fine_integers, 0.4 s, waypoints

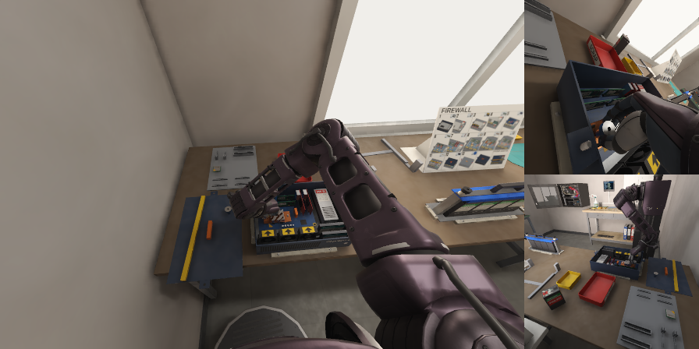R 457 -102 61, 0 0 -100, 49 -87 0, 18, tips 13 23 105, 21 54 106, 6 55 106, -8 34 54, -18 33 48. Base. Head -12 48. Camera 128 -18 653, 65 -14 -74, -21 -98 0
45683,-10247,6057,30381,7944,-5,1844,1295,2331,10457,2087,5374,10595,555,5496,10564,-824,3354,5368,-1771,3316,4811,0,0,0,-2105,8366

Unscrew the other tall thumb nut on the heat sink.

45699,-10304,6026,25627,18208,-76,325,1341,3726,10010,1959,4696,10424,488,4938,10310,-822,3353,5095,-1739,3319,4507,13,-17,0,-2103,8374
